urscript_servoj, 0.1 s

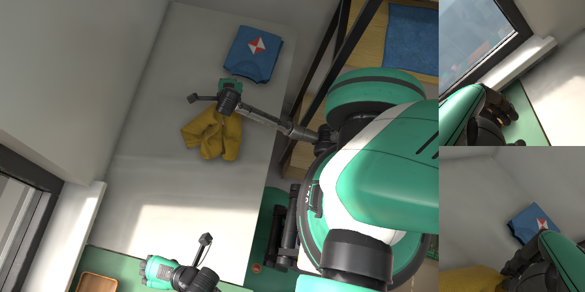R joints -5 1 2 117 -35 -101 67, 360 -334 120, -1 1 -100, 18 -98 -1, 0, tips 13 38 124, 21 49 125, 4 51 127, -12 47 122, -27 49 109. L joints -12 29 -9 130 9 -69 26, 405 215 161, 13 0 -99, -99 1 -13, 28, tips 15 -25 124, 21 -68 126, 4 -68 125, -12 -69 122, -27 -70 110. Torso joints 447. Base. Camera 247 195 1199, 8 -32 -94, -97 -24 0
servoj([-0.0897, 0.0109, 0.0380, 2.0487, -0.6184, -1.7661, 1.1738]) # right
rq_move(255) # right
set_thumb([0.013, 0.038, 0.124]) # right
set_index([0.021, 0.049, 0.125]) # right
set_middle([0.004, 0.051, 0.127]) # right
set_ring([-0.012, 0.047, 0.122]) # right
set_little([-0.027, 0.049, 0.109]) # right
servoj([-0.2130, 0.5144, -0.1528, 2.2723, 0.1587, -1.2005, 0.4514]) # left
rq_move(180) # left
set_thumb([0.015, -0.025, 0.124]) # left
set_index([0.021, -0.068, 0.126]) # left
set_middle([0.004, -0.068, 0.125]) # left
set_ring([-0.012, -0.069, 0.122]) # left
set_little([-0.027, -0.070, 0.110]) # left
set_torso([0.447])
set_base([0.000, 0.000, 0.0000])

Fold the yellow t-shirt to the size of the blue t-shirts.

servoj([-0.0870, 0.0984, 0.0750, 1.9900, -0.4893, -1.7763, 1.2578]) # right
set_thumb([0.022, 0.083, 0.096]) # right
set_index([0.017, 0.022, 0.110]) # right
set_middle([0.005, 0.034, 0.118]) # right
servoj([-0.2132, 0.5140, -0.1536, 2.2714, 0.1577, -1.1997, 0.4516]) # left
rq_move(181) # left
set_thumb([0.015, -0.026, 0.125]) # left
set_middle([0.004, -0.069, 0.126]) # left
set_little([-0.027, -0.071, 0.110]) # left
set_base([0.000, 0.000, -0.0001])
